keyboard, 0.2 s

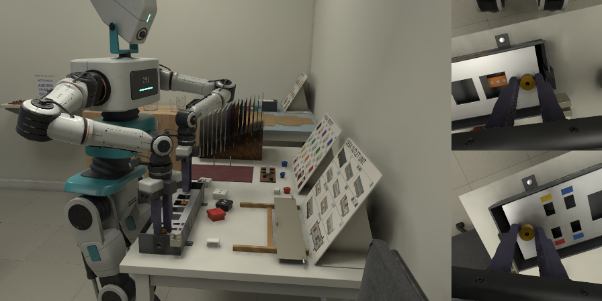R -176 522 1042, 0 100 0, 56 -1 83, 29. L -139 523 1403, 0 100 0, 16 0 99, 29. Base. Camera 579, 0 26 97, 100 -1 0

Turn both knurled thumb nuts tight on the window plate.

R> k1 q24 L> q24
